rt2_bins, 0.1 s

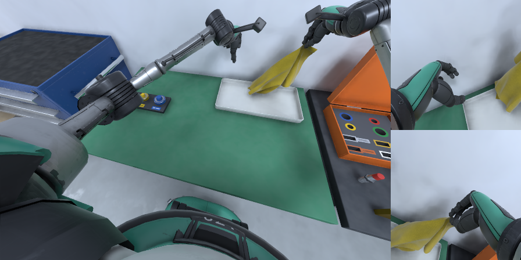R 735 -212 243, 47 1 -88, 88 1 47, 0, tips 15 32 123, 24 44 123, 6 41 122, -10 43 56, -22 42 51. L 733 25 183, 35 -23 -91, -93 -3 -36, 57, tips 15 -11 124, 24 -83 126, 6 -83 126, -10 -40 66, -21 -39 60. Base. Head 16 49. Camera 135 21 466, 52 18 -83, 27 -96 -4

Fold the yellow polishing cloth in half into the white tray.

0 121 132 140 129 126 129 255 128 128 128 128 128 128 128 128 128 128 128 128 128 128 128 120 133 126 119 132 126 96 128 128 128 128 128 128 128 128 128 128 128 128 128 128 128 128 128 128 128 128
